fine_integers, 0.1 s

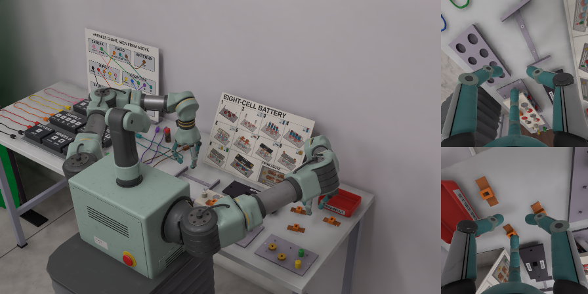R 612 -240 70, -2 1 -100, -68 73 2, 44, tips 0 -30 147, 26 15 146, -26 15 146. L 516 221 140, 0 0 -100, 100 0 0, 48, tips 0 32 147, 28 -16 147, -28 -16 146. Base. Camera -717 -860 1263, 67 51 -55, 59 -81 -3
61199,-23997,7027,11388,-29086,-231,4369,0,-2985,14651,2586,1480,14618,-2577,1516,14611,51622,22127,14003,-22254,-22156,44,4824,0,3233,14677,2774,-1560,14658,-2785,-1618,14645,0,0,0

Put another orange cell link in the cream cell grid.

64417,-29111,4672,10026,-29732,-47,4374,0,-2938,14662,2601,1477,14613,-2582,1530,14605,51623,22123,14005,-22250,-22151,37,4907,0,3225,14685,2840,-1590,14672,-2834,-1663,14659,-2,4,-2
